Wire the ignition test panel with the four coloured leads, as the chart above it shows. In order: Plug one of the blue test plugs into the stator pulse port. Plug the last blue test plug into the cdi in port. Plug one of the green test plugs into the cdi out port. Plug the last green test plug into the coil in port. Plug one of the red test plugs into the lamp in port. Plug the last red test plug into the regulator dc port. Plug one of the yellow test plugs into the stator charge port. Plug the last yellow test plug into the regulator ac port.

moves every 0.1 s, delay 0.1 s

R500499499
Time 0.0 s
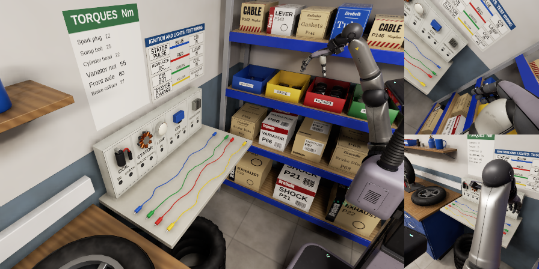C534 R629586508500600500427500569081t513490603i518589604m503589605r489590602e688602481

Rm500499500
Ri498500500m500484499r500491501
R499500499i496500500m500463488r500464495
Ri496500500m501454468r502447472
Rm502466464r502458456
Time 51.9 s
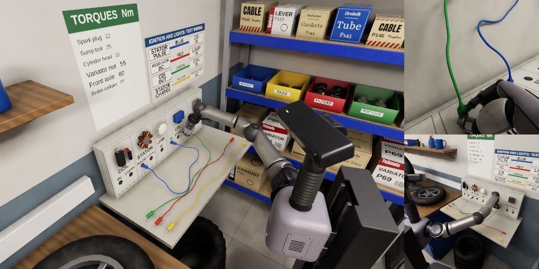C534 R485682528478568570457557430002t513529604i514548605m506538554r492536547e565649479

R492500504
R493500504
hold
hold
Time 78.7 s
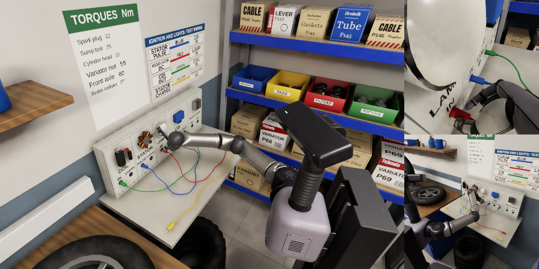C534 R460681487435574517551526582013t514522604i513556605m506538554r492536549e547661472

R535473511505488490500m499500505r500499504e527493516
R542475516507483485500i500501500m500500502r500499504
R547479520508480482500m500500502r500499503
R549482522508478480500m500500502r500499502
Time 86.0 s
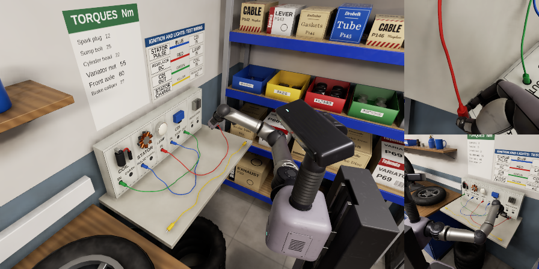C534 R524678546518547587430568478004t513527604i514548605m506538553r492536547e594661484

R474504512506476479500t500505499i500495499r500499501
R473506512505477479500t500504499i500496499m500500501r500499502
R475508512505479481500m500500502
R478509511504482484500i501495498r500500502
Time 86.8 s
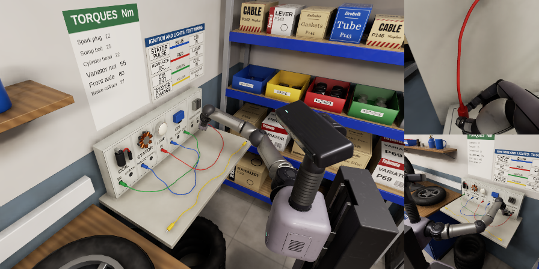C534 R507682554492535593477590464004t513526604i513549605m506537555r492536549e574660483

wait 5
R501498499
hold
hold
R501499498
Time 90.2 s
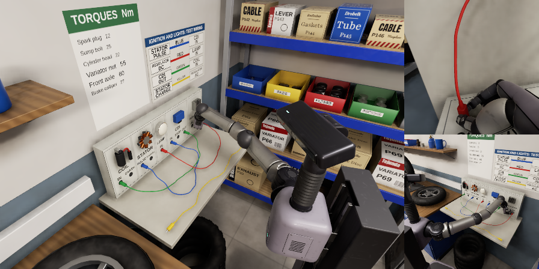C534 R501683558495537593480591463002t515529603i514548605m506538553r492537547e558657477

R503500497
R504499497
R503499497
Rt501522491i504477488
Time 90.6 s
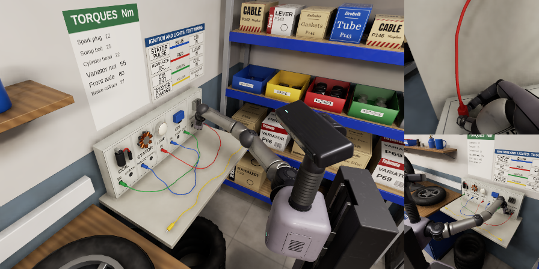C534 R502683558494536593479591463002t513528603i514548605m506538553r492537547e561658479

Rt502524489i505474486
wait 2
Rt501513496i502486495
R501499498t501500500i501500500
Rt500499500i500501500
R501498497t500498500i500502500
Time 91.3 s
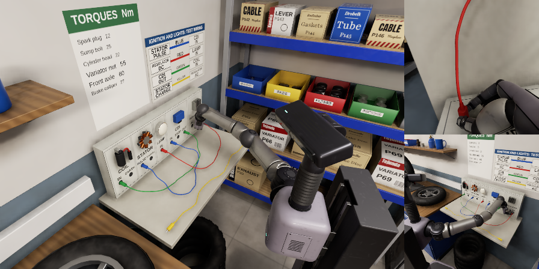C534 R502683558494536593479591463004t513527604i513549606m506538553r492537547e562658479

R501495494t500497500i500503500
R500491489t500494500i500508500m500500502r500499502
R500486479498502501500m500498503r500499504e510501504
R498483468496505502500t500497501i499505500m500498506r500499504e511502503
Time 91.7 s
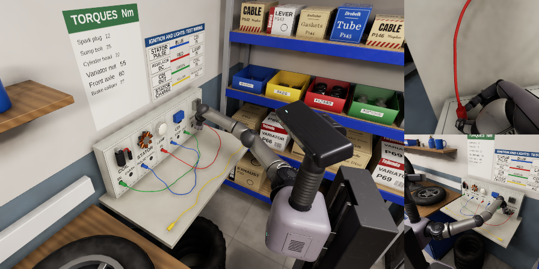C534 R502682556495536593479591463010t513523604i514553606m506538553r492536547e563658480

R496481455492510504500m500499506r500499505
R494481446488515506500m500501505r500499504
R492483439485519508500m500500502r500499504
R491485436483520509500m499500502
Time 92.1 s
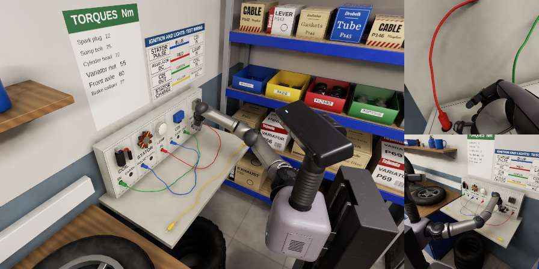C534 R501677543502543590472587459015t513520605i513558606m506536560r492535553e566657481

R491487436482521509500m499501502
R491488436482521509500m500501501e493498497
R491490436482522509500e493501497
R491492436482522509500
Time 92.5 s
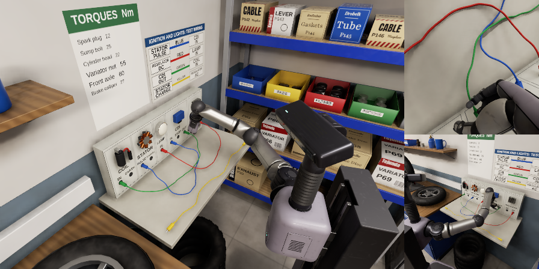C534 R498673521516561577452573452015t513520605i513558606m505536562r492534555e565655480

R491494436481522509500
R491494436481522509500
R491495436481521509500
R491496437482521509500
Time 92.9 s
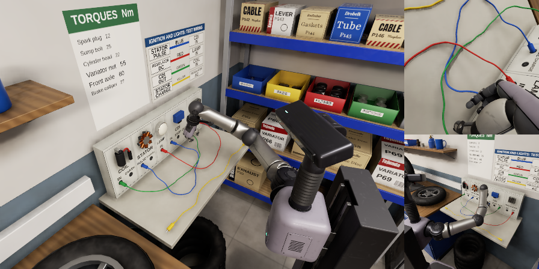C534 R495671499526578557432557453015t513520605i513558606m506537562r492534555e563656479

R492498437482522509500
R492499438481522509500
R492499438481522509500
R492500438481522509500
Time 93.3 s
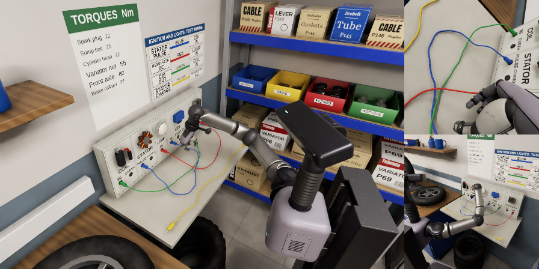C534 R492671476528590532416540463015t513520605i513558606m506537562r492534555e563656480

R492501438481522509500
R492502439481522510500e503507502
R493503439481522510500e502510502
R493505440481522510500e500510501
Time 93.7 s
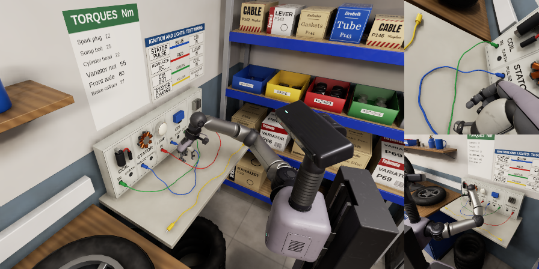C534 R489671455523597505405523480015t513520605i513558606m506537562r492534555e564657480

R493506440480522510500e501507501
R494507441480522510500e499507500
R494509442481523510500e496508499
R495510443481523509500e491510497
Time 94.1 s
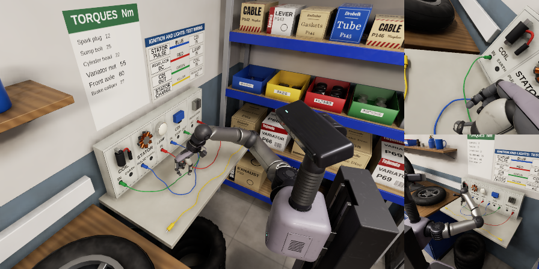C534 R487674433509597478400509502015t513520605i513558606m506537562r492534555e564660480

R495513444481523509500
R495515446480523510500
R495519449481523510500
R496521453481522510500
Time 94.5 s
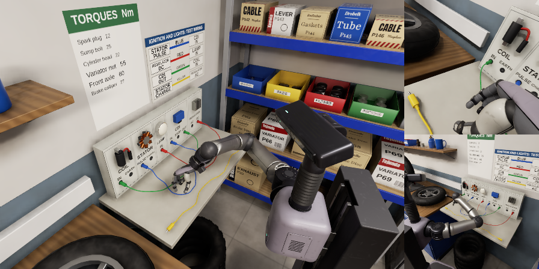C534 R484678413489590458404502528015t513520605i513558606m506537562r492534555e560663479

R497522462483520509500
R499522471486516507500e484521490
R500519483491511505500
R500516490495506503500
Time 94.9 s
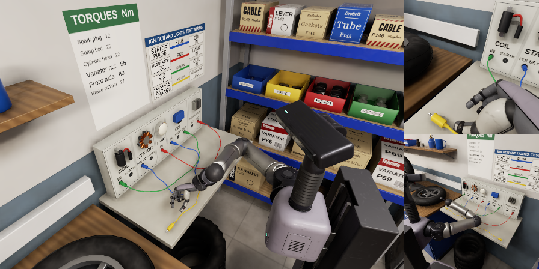C534 R482685399468578446414500550015t513520605i513558606m506537562r492534555e553668475

hold
R500504497
hold
hold
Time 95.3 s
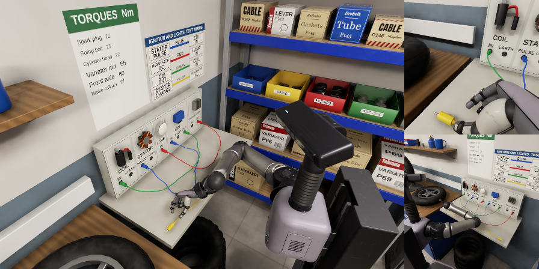C534 R482689397463574444416500555015t513520605i513558606m506537562r492534555e552672474

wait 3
R500500500
hold
hold
R500500499
hold
hold
R497502494
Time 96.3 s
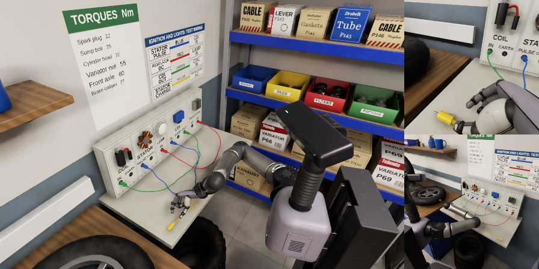C534 R482689397463574444416500555015t513520605i513558606m506537562r492534555e552672474

R493504489
R489510483
R487514481
R489517484
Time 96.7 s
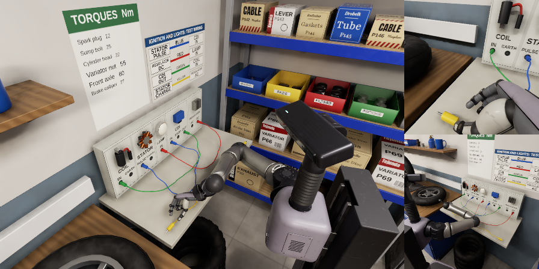C534 R480691394463574444416500555015t513520605i513558606m506537562r492534555e549673472

R493517489
R497514494500501500500
R499510497t500506500i500495500
R500505498i500494500
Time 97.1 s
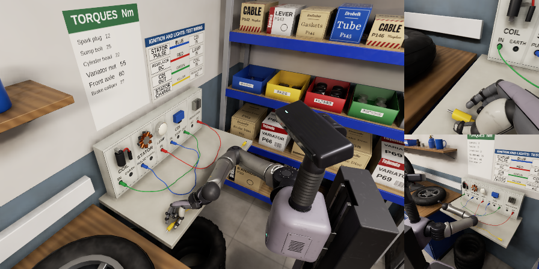C534 R477697390463574444416500555015t513520605i513558606m506537562r492534555e545675469

R500502498t500506500i500494500
R500500497t500506500i501493500
Rt500506500i501493500
R499500498t499503499i500495499
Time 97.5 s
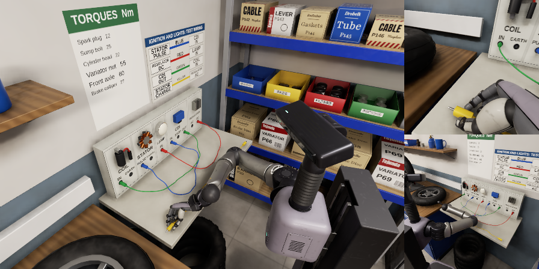C534 R477698390463574444417500555005t513527605i513551606m506537562r492534555e545676469

Rt500505498i501494498
Rt500509496i501491496m500500497r500500497
Rt500507498i501495498
hold
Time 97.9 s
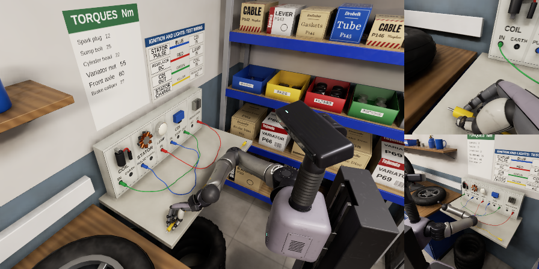C534 R476698389463574444417500555003t513527605i513549606m506537561r492534555e544676468

R500498499m500500497r500500498
R500492500i501494498r500500498
R500482502
R499467509499505500500e499487501
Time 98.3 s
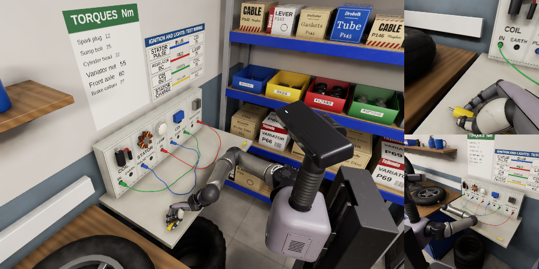C534 R476697390463574444417500556003t513528605i513550606m506537557r492534551e544676468

R497455519497510499500e501482503
R495452531495519499500e503480505
R493455541494525498500e504479505
R492464547493529498500e505484505
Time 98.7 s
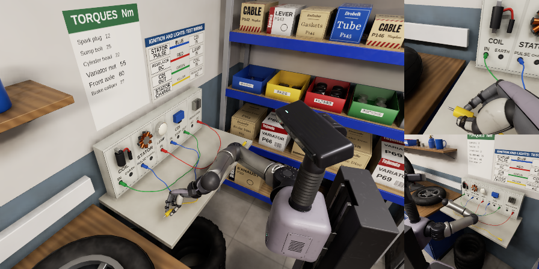C534 R475683397456573447426503567003t513528605i513550605m506537557r492534551e545670469

R490471550493531498500t501507498m500500499r500501499e504488504
R490479552493532498500t501508498i501493498
R489484553493533498500t501509497i501492497m500500498r500501498
R488488554493533499500t501508498i501493498m500500498
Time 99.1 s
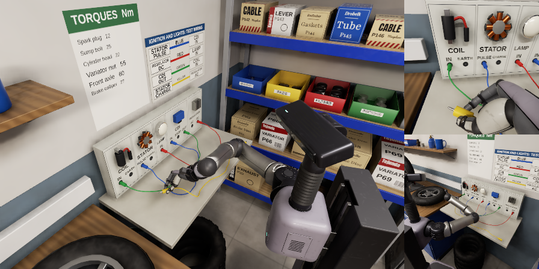C534 R471673416440570460455512589003t513528605i513550605m506537556r492535550e546665471

R487492554493532499500t501506498i501494498e500497500
R486496554493532499500t501505499e499498499
R485500554492532498500m500500501r500500501e496499497
R484504553492532498500t500507498i501493498e492500494
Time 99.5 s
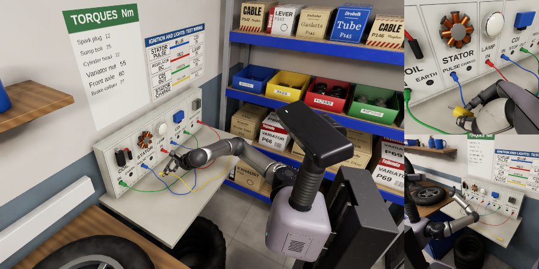C534 R466670436430568479492521597003t513528605i513550605m506537555r492535549e547664471

R483507552493532498500t500509497i501493498m499500500e490500492
R481513551493531498500t500510497i501491497m500501499r500500499e487504490
R480517549494530499500t501510497i502490497m500501498r500501498e485504489
R480521541495526499500t501511497i502488496
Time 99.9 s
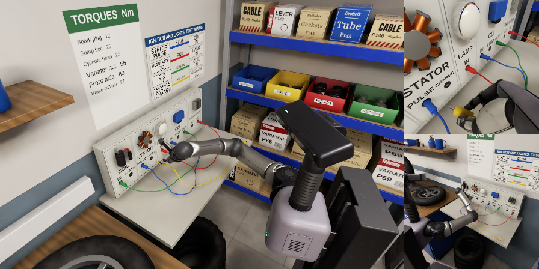C534 R459674455428569500529530591003t513528604i513550605m505538555r492535549e544664469

R482522531496520499500t501511496
R486519520498512500500m500500499
R491515511
R495508505t501510497i502490497r500500499
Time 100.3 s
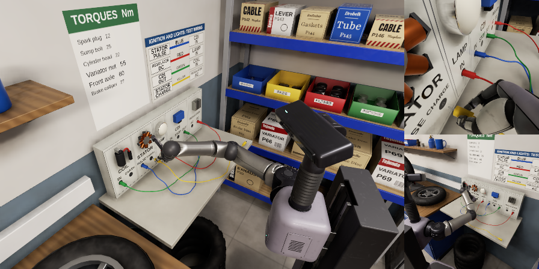C534 R453681466430570513549534580003t513528604i513549605m506538553r492536548e539665465

R498503501500500500500t501506498i501494498
Rt501505499m500499501r500499501
Rm500499502r500499502
hold
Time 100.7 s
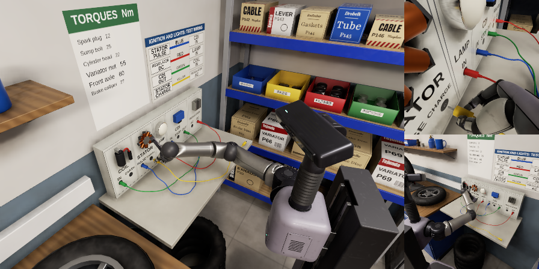C534 R452683467430570513549534580003t513528604i513550605m506537554r492536548e539666464

Ri501495499m500500502r500500502
hold
R501498499
R502498498
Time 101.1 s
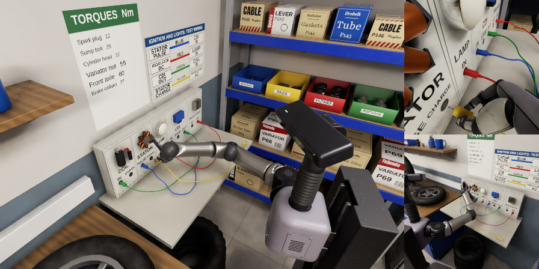C534 R452683467430570513549534580003t514528605i514550606m506537556r492535550e539666464

hold
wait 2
R500499499
R499499500499501499500
R497500501499501498500
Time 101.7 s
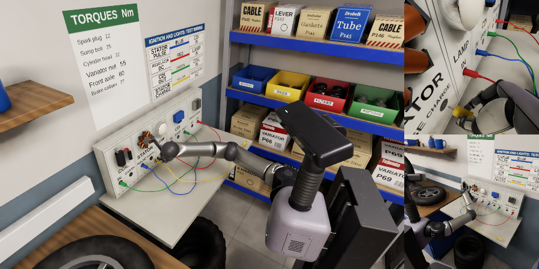C534 R452683467430570513549534580003t514528605i514550606m506537556r492535550e539666465

R496500502499501498500
R495500502
R494499502
R494498502
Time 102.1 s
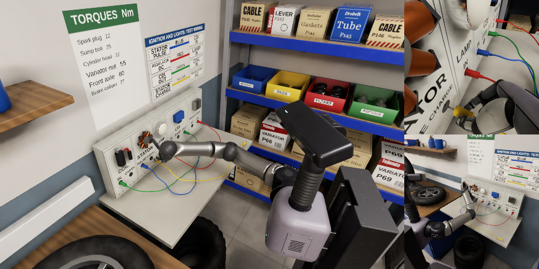C534 R451683468432572513551534579003t514528605i514550606m506537556r492535550e538665463

R496498502
hold
Rt502506498i501492497
Rt502508498i501491497r500500499
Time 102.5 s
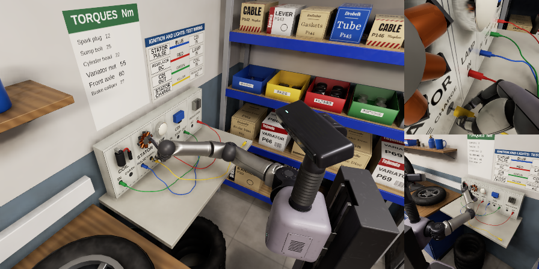C534 R450683469432572513551534579003t513528604i514550606m506537556r492535550e537665462

Rt502509498i501490497m500500499
R499499499500500500500t502511497i501489496m500500498r500500498
R498499500t503519493i503481492m500500499
R497499501t505527487i506473486m500500499
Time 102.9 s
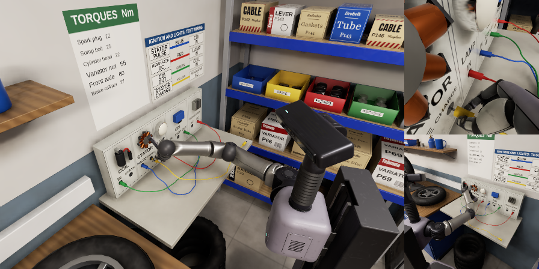C534 R450683469432572513551534579003t513528605i513550606m506537555r492536549e537665462

R495499502
R493499501t505526488i499472485m500501499
R492500502t507526488i504473486m500501499r500501499
R492501503
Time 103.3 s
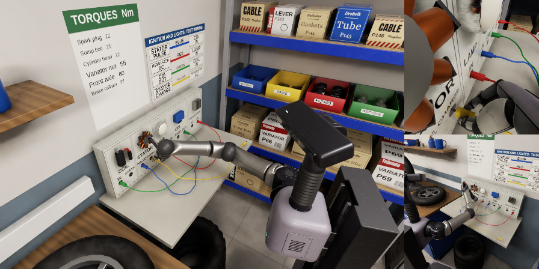C534 R449682470432572513551534579001t511530604i514549605m506537554r492535548e536664461

R492501503
R493501503
R494501502
Rt509527487
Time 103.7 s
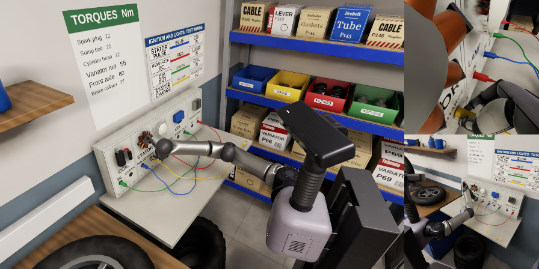C534 R447682471432572513551534579001t511530604i513549605m506538553r492536547e535664460

R498501500
R500502499
R502502498
R504501497
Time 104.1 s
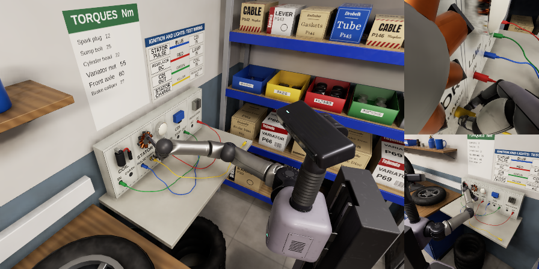C534 R447682471432572513551534579001t512530604i513549605m506538553r492536547e535663460

R504501497
hold
hold
hold
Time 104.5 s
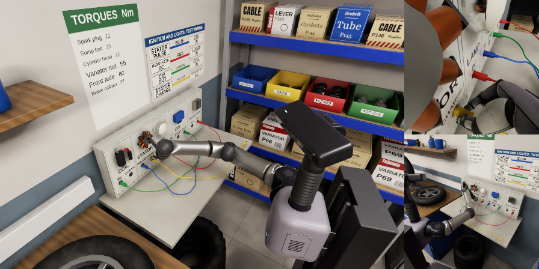C534 R448683470432572513551534579002t514529604i513549605m506538553r492536547e536664461

R501500499t503517494i503483493
Rt500503499i500497499
R501499499t500499500i499501500
R502498499t500498500i499502500
R504494499t500497500i500503500
